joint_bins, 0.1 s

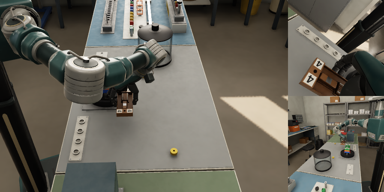R joints 100 72 -115 109 -62 97 54, 338 -298 110, 0 -1 -100, -94 33 0, 53, tips 15 11 125, 23 79 125, 6 79 125, -10 40 61, -20 39 55. Torso joints 736. Base. Camera 106 -1089 832, 28 71 -65, 93 -37 0

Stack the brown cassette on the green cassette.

137 116 130 130 140 127 142 100 128 128 128 128 128 128 128 128 128 128 128 128 128 128 128 126 128 128 128
